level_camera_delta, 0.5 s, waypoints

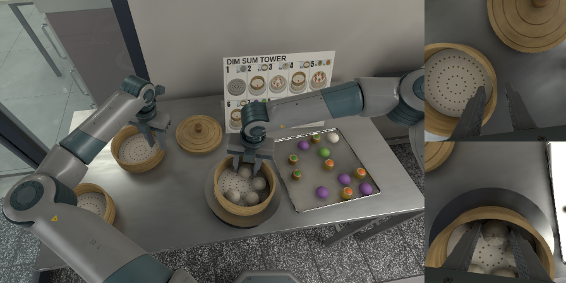R 104 711 382, 0 100 0, 99 0 -17, 53. L -205 706 481, 0 100 0, 95 0 -31, 34. Base. Camera 802, -1 82 57, 100 1 0

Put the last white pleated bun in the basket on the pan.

R552421525501501500504 L500500500 B499501500
